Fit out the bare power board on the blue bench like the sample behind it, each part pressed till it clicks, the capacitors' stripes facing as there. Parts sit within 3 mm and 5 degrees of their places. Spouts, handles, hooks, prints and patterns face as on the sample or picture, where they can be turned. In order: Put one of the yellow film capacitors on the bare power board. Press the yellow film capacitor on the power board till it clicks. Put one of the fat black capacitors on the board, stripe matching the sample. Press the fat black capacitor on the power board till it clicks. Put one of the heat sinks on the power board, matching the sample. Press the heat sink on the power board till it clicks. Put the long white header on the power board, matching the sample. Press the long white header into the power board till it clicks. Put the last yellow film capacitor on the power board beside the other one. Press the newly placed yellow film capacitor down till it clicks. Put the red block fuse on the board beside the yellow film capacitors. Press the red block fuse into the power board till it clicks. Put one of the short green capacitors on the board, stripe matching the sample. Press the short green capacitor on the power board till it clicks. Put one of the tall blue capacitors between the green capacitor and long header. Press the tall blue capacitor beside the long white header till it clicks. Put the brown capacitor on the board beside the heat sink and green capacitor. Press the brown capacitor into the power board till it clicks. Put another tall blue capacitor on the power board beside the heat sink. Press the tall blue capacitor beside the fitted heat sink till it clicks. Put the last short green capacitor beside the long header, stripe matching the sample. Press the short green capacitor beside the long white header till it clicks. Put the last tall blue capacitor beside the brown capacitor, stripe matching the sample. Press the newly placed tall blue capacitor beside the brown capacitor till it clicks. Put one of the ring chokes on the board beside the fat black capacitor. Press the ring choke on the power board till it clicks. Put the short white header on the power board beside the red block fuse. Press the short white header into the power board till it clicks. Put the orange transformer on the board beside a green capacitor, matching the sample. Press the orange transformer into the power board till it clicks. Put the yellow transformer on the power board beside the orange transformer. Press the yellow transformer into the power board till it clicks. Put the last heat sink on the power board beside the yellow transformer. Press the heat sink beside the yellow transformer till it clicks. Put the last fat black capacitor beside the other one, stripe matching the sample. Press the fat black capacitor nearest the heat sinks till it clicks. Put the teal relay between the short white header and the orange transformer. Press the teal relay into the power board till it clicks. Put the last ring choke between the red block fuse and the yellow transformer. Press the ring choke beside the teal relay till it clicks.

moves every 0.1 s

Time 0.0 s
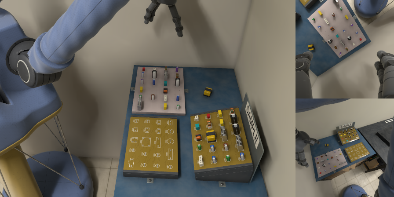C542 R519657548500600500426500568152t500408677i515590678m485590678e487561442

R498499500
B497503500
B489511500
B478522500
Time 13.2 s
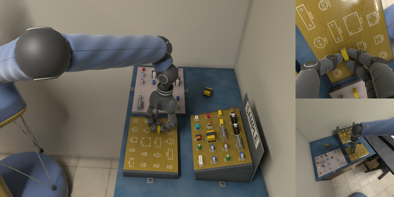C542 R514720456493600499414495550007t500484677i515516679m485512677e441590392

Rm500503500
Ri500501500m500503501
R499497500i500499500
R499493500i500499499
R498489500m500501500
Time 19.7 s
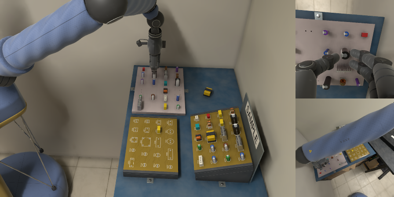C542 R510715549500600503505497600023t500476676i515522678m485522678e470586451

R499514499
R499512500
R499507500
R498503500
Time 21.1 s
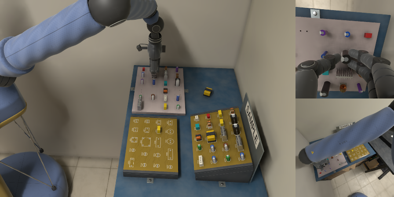C542 R510721549500600503505497600016t500480676i515518678m485519678e472588452

hold
Rt500503499
hold
R499496500
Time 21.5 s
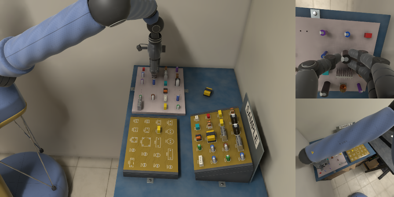C542 R510721549500600503505497600015t500481677i515518678m485518678e472588452

R499492500
R498488500
R498485500
R499486500
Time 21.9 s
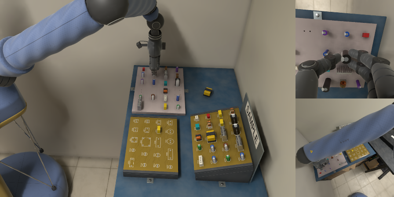C542 R510717549500600503505497600015t500481677i515518678m485518678e471587451

R499492500
hold
hold
hold
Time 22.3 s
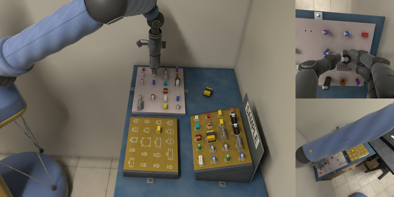C542 R510715549500600503505497600015t500481677i515518678m485518678e471586451

R498492500500499500500
R498486498500496500500
R500481491500490499500
R502479482500482499500
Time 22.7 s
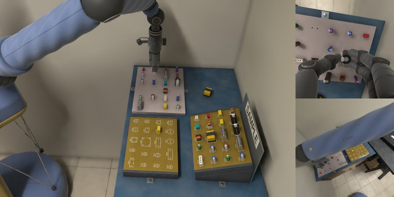C542 R510711547500600503498497600015t500481677i515518678m485518678e468584449

R503483473499474499500
R504489466499468499500
R504493463499465499500
R504496462498463499500
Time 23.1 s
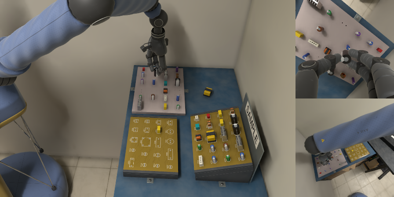C542 R513706531500600503447497585015t500481677i515518678m485518678e462580439

R504497462498463499500
R504498463498464499500
R505498462499463499500
R505498462499463499500
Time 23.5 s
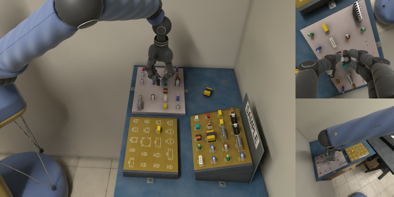C542 R515706516500600502413499550015t500481677i515518678m485518678e456577429

R504498462498464499500
R504498462498464500500e486490492
R504498464498464500500e486489493
R505498462498463499500e487490492
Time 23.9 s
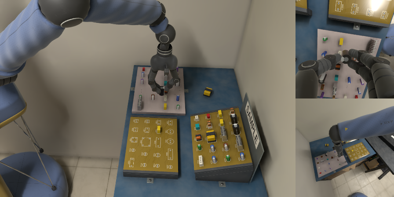C542 R517706500499600500400499497015t500481677i515518678m485518678e449573423

R504498462499463500500e487491493
R504498462499463500500e487491495
R504498463499464500500e488491497
R505497462499464500500e488490499
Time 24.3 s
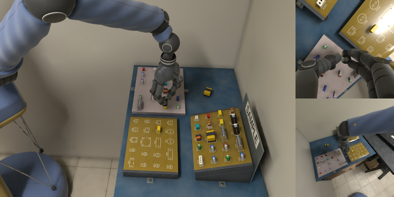C542 R520706481499600499421498438015t500481677i515518678m485518678e442568420

R505498462499463500500
R504499463499463500500
R504501462498464500500e497506486
R504504463499466500500e503520471
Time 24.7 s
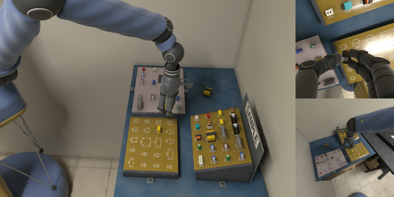C542 R523706464499600498465498406015t500481677i515518678m485518678e437565417

R503509468499471501500e505518478
R502513475499477501500e506510493
R501514488499486500500
R499512497499494500500
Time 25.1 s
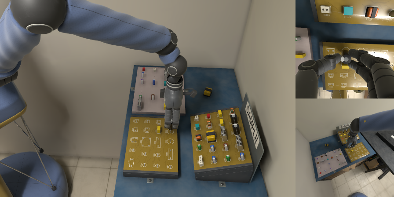C542 R525713455499600497494497400015t500481677i515518678m485518678e438570411

R498508500
hold
R498499500500500499500
R498498500
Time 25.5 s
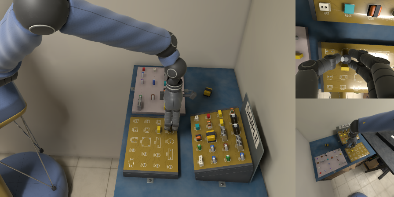C542 R524714455499600497494497400015t500481677i515518678m485518678e439571411

hold
hold
R500500499
R500501498
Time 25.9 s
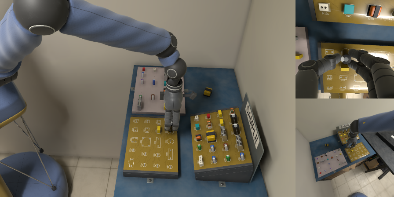C542 R524715455499600497494497400015t500481677i515518678m485518678e439571411

R499501499
R499500500
R499501500
R498502500
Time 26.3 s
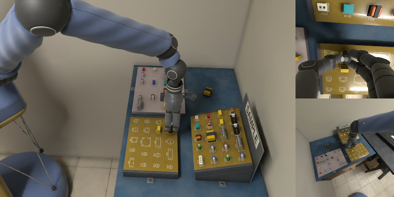C542 R525716455499600497494497400015t500481677i515518678m485518678e440572411

R498501500
hold
hold
R499497500
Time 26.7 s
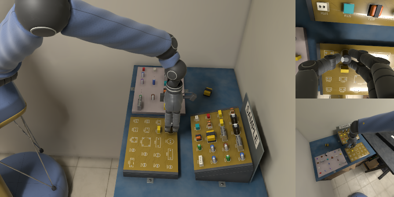C542 R525716455499600497494497400015t500481676i515518678m485518678e440572411

R499493500
hold
hold
hold
hold
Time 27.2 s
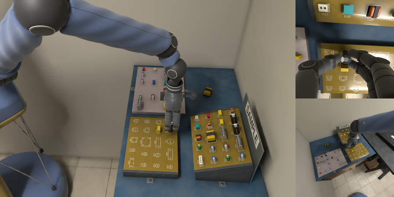C542 R525715455499600497494497400015t500481676i515518678m485518678e439571411

R498499500500500501500
hold
R498500500
hold
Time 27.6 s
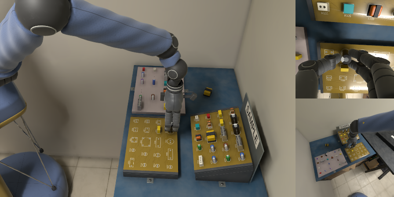C542 R524716455498600497494497400015t500481676i515518678m485518678e440572411

R499501500
R499502500
hold
R498500500
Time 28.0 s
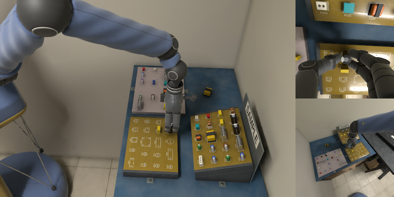C542 R525717455498600497494497400015t500481676i515518678m485518678e440572411

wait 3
Rt500502500i500499500m500499500
Rt500499500i500499500m500499500
Rt500498500i500502500m500502500
R499498500t500497500i500503500m500503500
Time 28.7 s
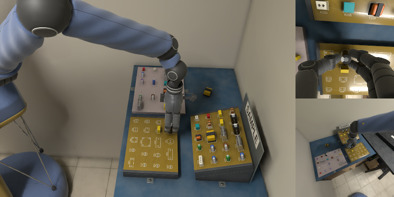C542 R524717455498600497494497400017t500479677i515518678m485519678e440572411

Rt500497500i500504500m500504500
hold
Rm500501500
hold
R498495500
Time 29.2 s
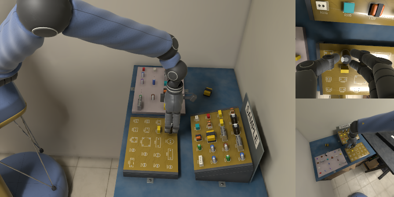C542 R525717455498600497494497400023t500477677i515522678m485522678e441572411

R498490500
R499485500
R499483499498500500500
R498486498497500499500
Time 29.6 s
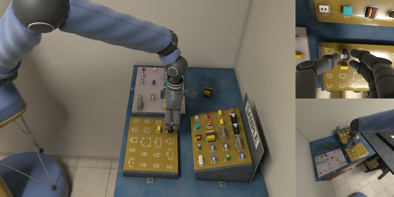C542 R525712454498600496494495400023t500476677i515522678m485522678e438569413

R498493500498500499500
R499497500
hold
hold
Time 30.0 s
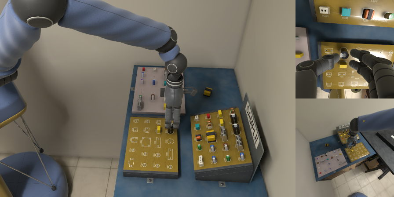C542 R525710454499600494494494400023t500476677i515522678m485522678e438568414

R497498491499500500500
R497498482498500500500
R498499484498500500500
R498501491
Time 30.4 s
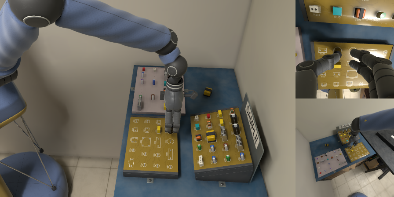C542 R524710449499600492494492400023t500476677i515522678m485522678e437567413

R498502497
R499503500
R499504503
R499506506
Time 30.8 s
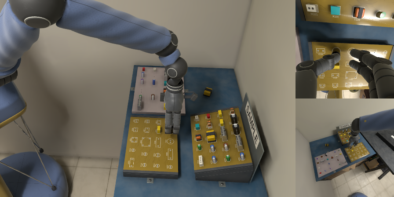C542 R524712449499600492494492401021t500478676i515522678m485522678e437568413

R499510507
R500514507t500495502
R500517506t500491504
R500518504t500486506
